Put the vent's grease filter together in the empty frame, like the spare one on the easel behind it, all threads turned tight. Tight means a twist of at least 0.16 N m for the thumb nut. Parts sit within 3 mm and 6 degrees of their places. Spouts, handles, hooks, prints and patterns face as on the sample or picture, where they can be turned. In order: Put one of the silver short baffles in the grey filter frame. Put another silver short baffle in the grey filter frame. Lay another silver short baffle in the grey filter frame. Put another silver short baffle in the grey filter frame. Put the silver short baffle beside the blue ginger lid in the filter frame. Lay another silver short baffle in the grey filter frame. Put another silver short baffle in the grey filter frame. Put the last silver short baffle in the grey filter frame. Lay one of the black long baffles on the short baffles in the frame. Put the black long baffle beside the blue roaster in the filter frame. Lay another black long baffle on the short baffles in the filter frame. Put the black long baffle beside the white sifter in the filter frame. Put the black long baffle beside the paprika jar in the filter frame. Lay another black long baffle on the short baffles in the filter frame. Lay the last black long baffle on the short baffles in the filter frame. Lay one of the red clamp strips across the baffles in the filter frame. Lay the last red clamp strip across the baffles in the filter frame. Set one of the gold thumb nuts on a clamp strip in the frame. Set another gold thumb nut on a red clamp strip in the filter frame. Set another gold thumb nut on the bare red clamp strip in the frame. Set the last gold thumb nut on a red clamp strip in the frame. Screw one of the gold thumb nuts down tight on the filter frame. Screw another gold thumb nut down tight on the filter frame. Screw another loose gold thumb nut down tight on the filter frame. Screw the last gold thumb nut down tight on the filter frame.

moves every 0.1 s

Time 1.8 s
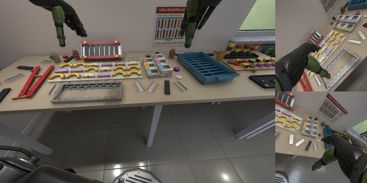C544 R535526335500600500523500597096t515488623i521606624m504606625r487607622l472604602e589508272 L438532352500600500477500403096t515512623i521394624m504394625r487393622l472396602e389508271 E514544

R501499498 L501499499
E491500
R501499499 E470500
L501498498 E450500
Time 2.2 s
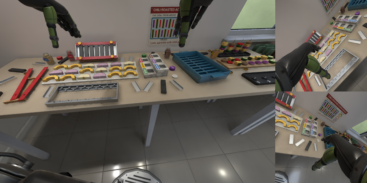C544 R528526338500600500516500599096t515488623i521606624m504606625r487607622l472604602e586508278 L430532348500600500483500401096t515512623i521394624m504394625r487393622l472396602e386508264 E510544

E445500
E460500
hold
hold
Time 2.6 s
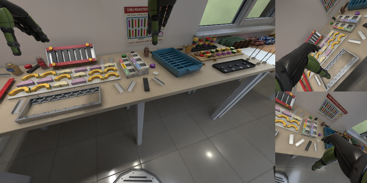C544 R510526341500600500500500600096t515488623i521606624m504606625r487607622l472604602e577508292 L412532335500600500500500400096t515512623i521394624m504394625r487393622l472396602e382508245 E500544

hold
L501499499
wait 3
R501494499e500495500 L501494499e500496500
R501487499e500488500 L501486499e500488500
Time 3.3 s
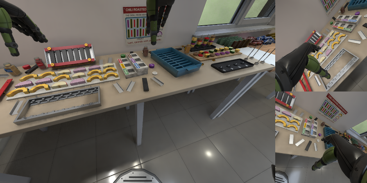C544 R509526341500600500499500600096t515488623i521606624m504606625r487607622l472604602e576508293 L411532334500600500501500400096t515512623i521394624m504394625r487393622l472396602e382508244 E500544

R501479498e500481500 L502479499e500481500
R502474498e499478499 L502474498e501478500
R502474499e498478499 L501474498e502478500
R501479499e499480500 L501478499e500480500
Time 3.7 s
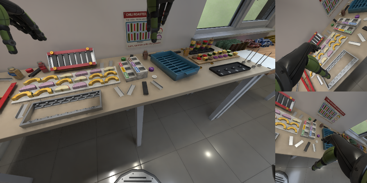C544 R509524341500600500499500600096t515488623i521606624m504606625r487607622l472604602e576507292 L411530334500600500500500400096t515512623i521394624m504394625r487393622l472396602e383507244 E500544

R501479498e500480500 L501479499e500480500
R501479499e500480500 L501479499e500480500
R501480499e500480500 L501479499e499481500
R501484498e502482501 L501484499e498483500
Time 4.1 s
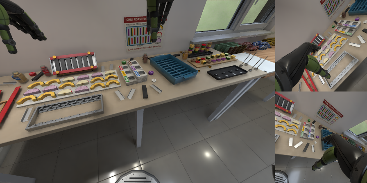C544 R509524341500600500499500600096t515488623i521606624m504606625r487607622l472604602e576507292 L411530334500600500500500400096t515512623i521394624m504394625r487393622l472396602e383508244 E500544

Re502488502 L501491498e497488499
R502498499
hold
hold
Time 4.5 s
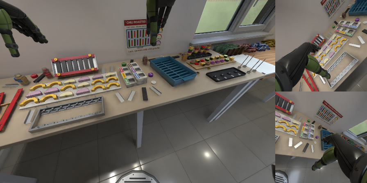C544 R509527341500600500499500600096t515488623i521606624m504606625r487607622l472604602e577508293 L411532334500600500500500400096t515512623i521394624m504394625r487393622l472396602e382509244 E500544

hold
hold
E513500
E539500
E573500
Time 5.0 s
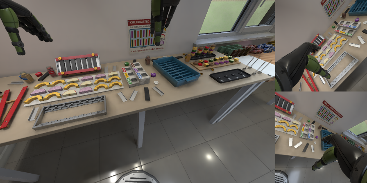C544 R515526340500600500505500600096t515488623i521606624m504606625r487607622l472604602e580508288 L417532339500600500495500400096t515512623i521394624m504394625r487393622l472396602e383508250 E503544

E604500
E623500
E627500
E614500
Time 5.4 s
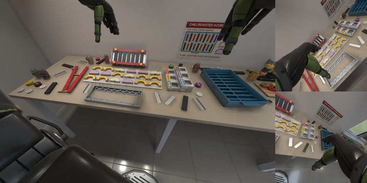C544 R565526319500600500551500586096t515488623i521606624m504606625r487607622l472604602e598508243 L477532364500600500449500414096t515512623i521394624m504394625r487393622l472396602e406508302 E531544

E587500
E552500
hold
hold
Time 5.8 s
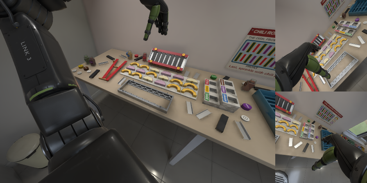C544 R588526296500600500574500567096t515488623i521606624m504606625r487607622l472604602e597508213 L517532364500600500426500433096t515512623i521394624m504394625r487393622l472396602e431508326 E548544

hold
hold
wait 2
E497500
E480500
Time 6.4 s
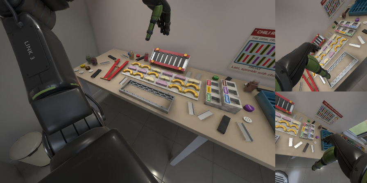C544 R588526296500600500574500567096t515488623i521606624m504606625r487607622l472604602e597508213 L518532364500600500426500433096t515512623i521394624m504394625r487393622l472396602e431508326 E548544

E451500
E417500
E389500
E374500
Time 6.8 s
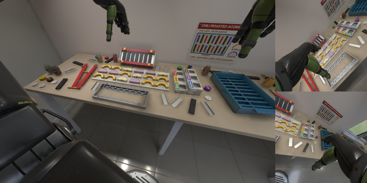C544 R559526323500600500545500589096t515488623i521606624m504606625r487607622l472604602e597508249 L469532362500600500454500411096t515512623i521394624m504394625r487393622l472396602e401508296 E527544

E376500
E393500
E423500
hold
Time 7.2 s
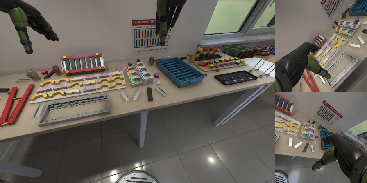C544 R514526340500600500503500600096t515488623i521606624m504606625r487607622l472604602e579508290 L415532337500600500497500400096t515512623i521394624m504394625r487393622l472396602e383508248 E502544

hold
hold
hold
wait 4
L499497498
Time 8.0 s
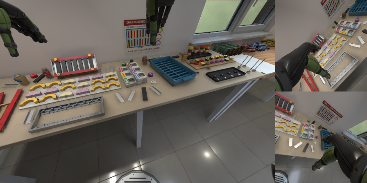C544 R509526341500600500499500600096t515488623i521606624m504606625r487607622l472604602e577508293 L411532334500600500501500400096t515512623i521394624m504394625r487393622l472396602e382508244 E500544

L494494496501499499500
L488492494502498498500
L482490491503498497500
L477488488504498495500
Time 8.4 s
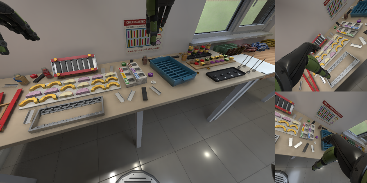C544 R509526341500600500499500600096t515488623i521606624m504606625r487607622l472604602e576508293 L406529332503600503503503400096t515512623i521394624m504394625r487393622l472396602e379511241 E500544

L472486486504498494500e489516485
L468487484505498493500e489517485
L466489481505498492500
L465492480505499491500
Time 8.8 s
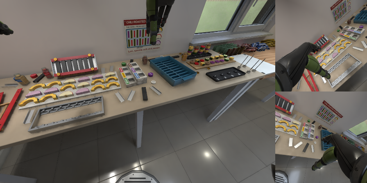C544 R509526341500600500499500600096t515488623i521606624m504606625r487607622l472604602e577508293 L392524326514598511507510401096t515512623i521394624m504394625r487393622l472396602e374520234 E500544

R501499499 L464496479505500490500e485532489
L464500480506501490500e487533490
L466506482506503489500e488537495
L468514487506505488500e488542505
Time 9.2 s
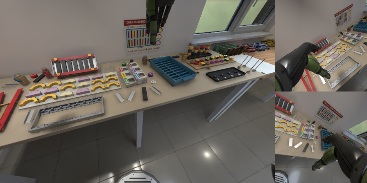C544 R509526341500600500499500600096t515488623i521606624m504606625r487607622l472604602e577508293 L376524318531593519507518402096t515512623i521394624m504394625r487393622l472396602e368536231 E500544

L471523495506507488500e490544512
L475534507505508489500
L482545520504510490500e498544527
L492554532502512492500e502541534
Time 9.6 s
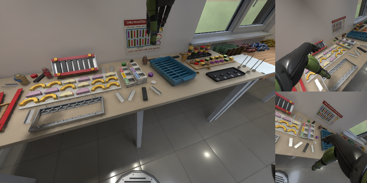C544 R509526341500600500499500600096t515488623i521606624m504606625r487607622l472604602e577508293 L366539321549584522498526403096t515512623i521394624m504394625r487393622l472396602e365556239 E500544

L504560543501514495500e508538542
L519560551501515498500e513532546
L531560554501516501500e517526550
L542554554501517504500e521518551
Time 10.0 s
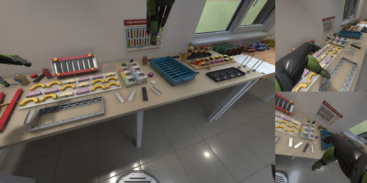C544 R510526341500600500499500600096t515488623i521606624m504606625r487607622l472604602e577508293 L372565342557581510477528407096t515512623i521394624m504394625r487393622l472396602e370571259 E500544

L552547552501518507500e526513551
L558539548502519509500e529506550
L560531543504519511500e530499547
L560523538505519513500e533495543
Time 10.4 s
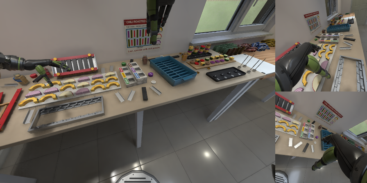C544 R509526341500600500499500600096t515488623i521606624m504606625r487607622l472604602e577508292 L395584364547588497448525418096t515512623i521394624m504394625r487393622l472396602e382573281 E500544

L559516532505519513500e534489541
L555511526505518514500e533486536
L548505522505517514500e534483530
L543501518505515514500e532483526
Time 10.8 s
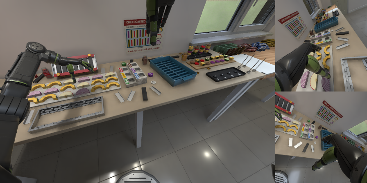C544 R509526340500600500499500600096t515488623i521606624m504606625r487607622l472604602e577508292 L418590377526596493423517438096t515512623i521394624m504394625r487393622l472396602e397568297 E500544

L537498514506513513500e527484521
L530497511506512512500e525485516
L524495508505510510500e523487514
L520495506504508508500e519488511
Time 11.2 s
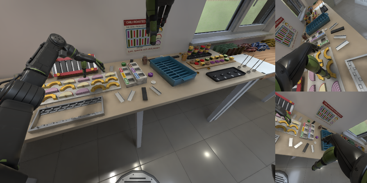C544 R509526340500600500499500600096t515488623i521606624m504606625r487607622l472604602e576508292 L431590383507600497411505455096t515512623i521394624m504394625r487393622l472396602e407561304 E500544

L515496504503506506500
L509496502502503504500
L504497500501501502500
hold
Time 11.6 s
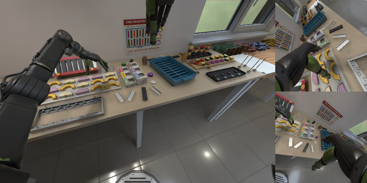C544 R509526340500600500499500600096t515488623i521606624m504606625r487607622l472604602e576508292 L435588385500600500408500460096t515512623i521394624m504394625r487393622l472396602e411558306 E500544

L501499498
hold
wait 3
L502498497
L502498496
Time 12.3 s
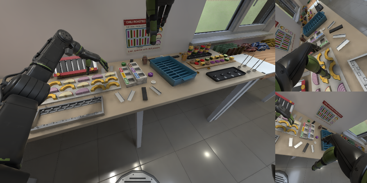C544 R509526340500600500499500600096t515488623i521606624m504606625r487607622l472604602e576508292 L435588385500600500408500460096t515512623i521394624m504394625r487393622l472396602e411559306 E500544

hold
L501498498
hold
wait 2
R499500498499499502500
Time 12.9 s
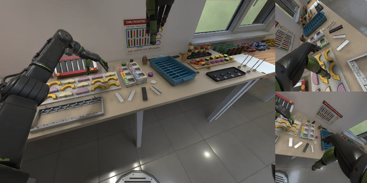C544 R509526340500600500499500600096t515488623i521606624m504606625r487607622l472604602e576508292 L435588384500600500408500460096t515512623i521394624m504394625r487393622l472396602e410559306 E500544

R495502496498498504500
R492504495497497506500e503504502
R489506493495495509500e504505503
R486506491493494511500e505507504
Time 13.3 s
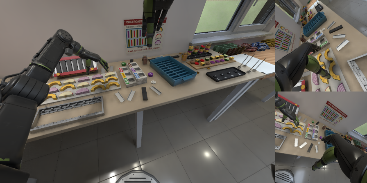C544 R505528339491599495494505600096t515488623i521606624m504606625r487607622l472604602e578509293 L435588385500600500408500460096t515512623i521394624m504394625r487393622l472396602e410559306 E500544

R482506488491494514500e505509505
R479504485490493517500e507510505
R477502482488493520500e509512505
R476498479486493523500e510514505
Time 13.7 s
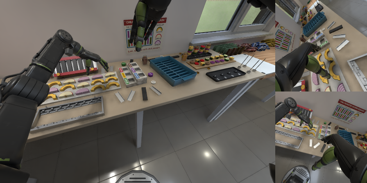C544 R495530332469592478481517597096t515488623i521606624m504606625r487607622l472604602e581514295 L435588384500600500408500460096t515512623i521394624m504394625r487393622l472396602e410559306 E500544

R476494478484494525500e511516505 L501499498
R477487477482494527500e511517505
R479480476480495529500e512518505
R483472478477497531500e513519505
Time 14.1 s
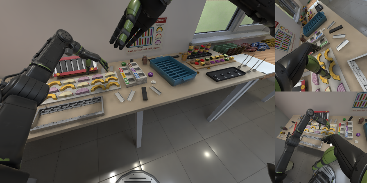C544 R483524321440564452462531587096t515488623i521606624m504606625r487607622l472604602e586520296 L435588384500600500408500460096t515512623i521394624m504394625r487393622l472396602e410559306 E500544

R488464481474499533500e514521504
R495458487472500534500e515523503
R503453495470502534500e515524502
R512451505467504534500e515523501
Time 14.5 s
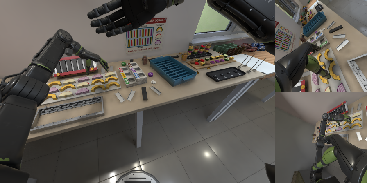C544 R479504315422504437444541572096t515488623i521606624m504606625r487607622l472604602e592529298 L435588384500600500408500460096t515512623i521394624m504394625r487393622l472396602e410559306 E500544

R521451516464506534500e516525500
R530455527461507534500e516526499
R537464538459508533500e514524498
R543474547457509531500e514523496
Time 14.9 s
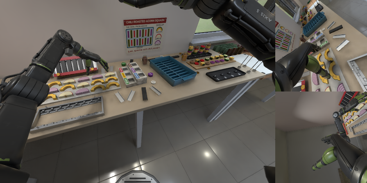C544 R491482328433435464428545553096t515488623i521606624m504606625r487607622l472604602e599539297 L435588384500600500408500460096t515512623i521394624m504394625r487393622l472396602e410559306 E500544

R545485550456509529500e512521496
R543496550454508527500
R539509547453507524500
R536524544453507522500e508516496
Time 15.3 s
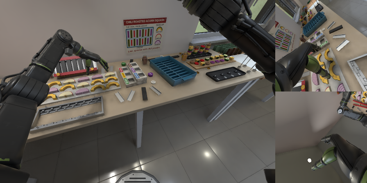C544 R511479353466410528415542531096t515488623i521606624m504606625r487607622l472604602e604546294 L435588384500600500408500460096t515512623i521394624m504394625r487393622l472396602e410559306 E500544

R531539539453507519500e506516497
R527553533451506515500e507516496
R526564526451506513500e507514495
R530574524450508511500e505515496
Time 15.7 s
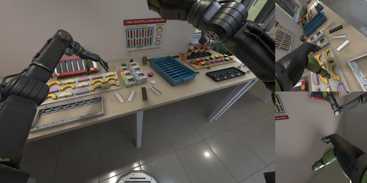C544 R525504371490449585407535510096t515488623i521606624m504606625r487607622l472604602e607553292 L435588384500600500408500460096t515512623i521394624m504394625r487393622l472396602e410559306 E500544

R535581521450510510500e505516496
R537583512451510509500e504516496
R535582499452510508500e506515494
R529577486454508507500e504514495
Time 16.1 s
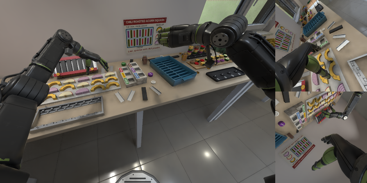C544 R541542377506521598403526500096t515488623i521606624m504606625r487607622l472604602e610560289 L435588384500600500408500460096t515512623i521394624m504394625r487393622l472396602e410558306 E500544

R525568475457506506500e503515495
R521558467459504505500e503512495
R517550463462502504500e502512496
R515539461466501503500e502511496
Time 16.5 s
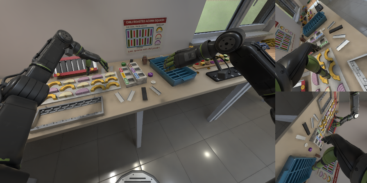C544 R550573363507574566401516493096t515488623i521606624m504606625r487607622l472604602e612567286 L435588384500600500408500460096t515512623i521394624m504394625r487393622l472396602e410559306 E500544

R513531461469499502500e502509496
R512524461471498502500e501508497
R511517464474498502500e501507497
R510511468478498502500e501506497
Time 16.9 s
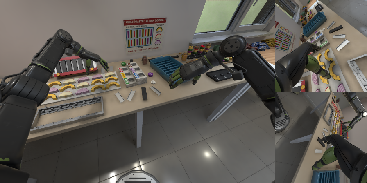C544 R556585346503596529401507485096t515488623i521606624m504606625r487607622l472604602e614570284 L435588384500600500408500460096t515512623i521394624m504394625r487393622l472396602e410559306 E500544

R509508472482497501500e501506497
R508505476485497501500e500504499
R507503480488498501500e500504499
R505501485491498500500
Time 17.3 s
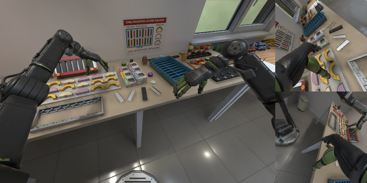C544 R560588334500600506402501480096t515488623i521606624m504606625r487607622l472604602e615572282 L435588384500600500408500460096t515512623i521394624m504394625r487393622l472396602e410559306 E500544

R503500490494499500500
R501500494497499500500
hold
R499499499500500500500
